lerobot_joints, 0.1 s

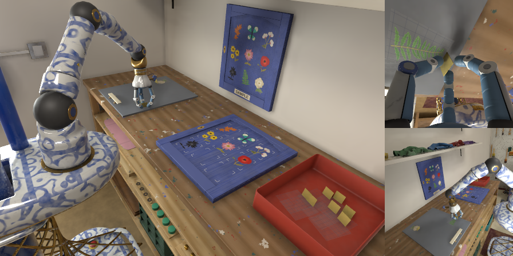R joints -48 43 -16 87 5 58 134, 479 299 29, -4 -19 -98, -18 -96 19, 23, tips 0 -19 147, 17 10 146, -17 10 146. Torso joints 494. Base. Camera 8 -723 593, 51 68 -53, 81 -59 3
{"j1.pos": -48.3, "j2.pos": 43.2, "j3.pos": -15.7, "j4.pos": 86.8, "j5.pos": 4.5, "j6.pos": 58.3, "j7.pos": 134.1, "grip.pos": 16, "thumb_x.pos": 0.0, "thumb_y.pos": -19.1, "thumb_z.pos": 146.5, "index_x.pos": 16.8, "index_y.pos": 9.7, "index_z.pos": 146.5, "middle_x.pos": -16.9, "middle_y.pos": 9.6, "middle_z.pos": 146.5, "t1.pos": 493.9, "forward.pos": 0.0, "left.pos": 0.0, "turn_left.pos": 0.0}

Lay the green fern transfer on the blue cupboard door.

{"j1.pos": -48.3, "j2.pos": 43.6, "j3.pos": -15.6, "j4.pos": 85.7, "j5.pos": 4.4, "j6.pos": 59.0, "j7.pos": 133.9, "grip.pos": 10, "thumb_x.pos": 0.0, "thumb_y.pos": -14.6, "thumb_z.pos": 146.4, "index_x.pos": 13.2, "index_y.pos": 8.0, "index_z.pos": 146.4, "middle_x.pos": -13.4, "middle_y.pos": 7.8, "middle_z.pos": 146.4, "t1.pos": 493.9, "forward.pos": 0.0, "left.pos": 0.1, "turn_left.pos": 0.0}
